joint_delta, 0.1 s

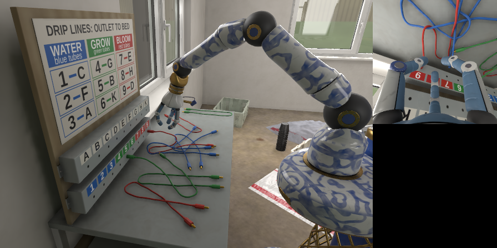R joints 37 45 -12 78 21 44 -120, 524 -409 119, 26 -10 -96, 45 89 3, 32, tips 0 -25 147, 21 12 147, -21 12 147. Torso joints 513. Base. Camera 608 530 529, -16 -90 -40, -98 18 0

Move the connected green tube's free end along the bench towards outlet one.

R430535440455492585696501t500499500i500500500m500500500 B500500500
